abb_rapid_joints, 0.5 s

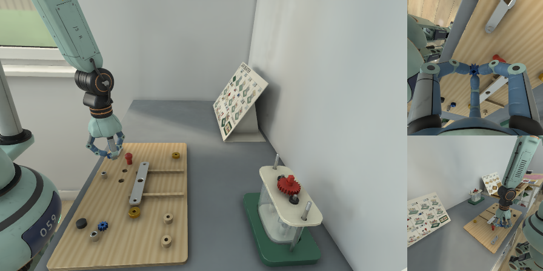R joints -43 16 145 -12 15 53, 205 201 68, 1 1 -100, 100 3 1, 17, tips 0 -19 132, 14 8 132, -13 7 132. Torso joints 313. Base. Camera 442 -410 492, 9 86 -49, 100 -8 4
MoveAbsJ [-43.1,16.1,144.6,-11.9,15.3,52.7], vmax, fine, tool0;
g_MoveTo 17.2;
Set_thumb [0.0,-19.0,131.7];
Set_index [13.5,7.6,132.1];
Set_middle [-13.3,7.5,132.1];
Set_torso [313.2];
Set_base [0.0,0.0,0.0];

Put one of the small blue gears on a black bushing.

MoveAbsJ [-24.8,12.5,134.5,-4.1,28.0,3.1], vmax, fine, tool0;
g_MoveTo 2.3;
Set_thumb [0.0,-13.0,128.6];
Set_index [3.5,1.6,125.1];
Set_middle [-3.4,2.4,125.1];
Set_base [0.1,0.0,0.0];
